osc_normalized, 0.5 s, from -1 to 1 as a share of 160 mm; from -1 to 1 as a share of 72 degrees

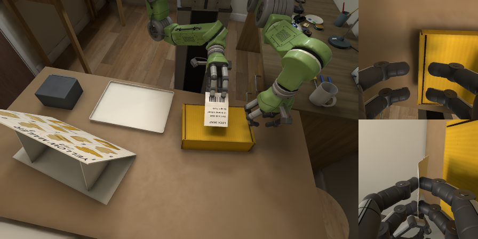R 502 -19 176, 96 -5 -27, -27 1 -96, 0, tips 18 -4 146, 18 6 145, -18 4 146, -18 -7 146. L 577 125 130, 0 0 -100, -4 -100 0, 21, tips 18 18 130, 18 -18 130, -18 -18 131, -18 18 130. Base. Camera 920 -183 642, -56 6 -82, 3 100 6

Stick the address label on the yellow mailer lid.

[-0.016, -0.004, -0.385, 0.013, 0.176, 0.000, 1.00, 0.000, 0.000, 0.000, 0.000, 0.000, 0.000, 0.000, 0.000, 0.000, 0.000, 0.000, 0.000, -0.007, -0.274, -0.113, 0.000, 0.000, 0.000, 0.68, 0.000, 0.000, 0.000, 0.000, 0.000, 0.000, 0.000, 0.000, 0.000, 0.000, 0.000, 0.000, 0.000, 0.000, 0.000]
